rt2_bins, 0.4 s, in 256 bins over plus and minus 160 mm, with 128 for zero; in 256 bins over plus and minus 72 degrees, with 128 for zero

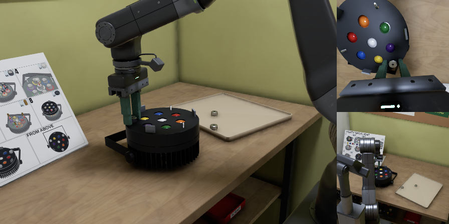R 553 165 119, 0 0 -100, -26 97 0, 31. Base. Camera -49 677 414, 64 -69 -34, -74 -67 -4

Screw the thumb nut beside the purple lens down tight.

0 128 128 128 128 128 128 254 128 128 128
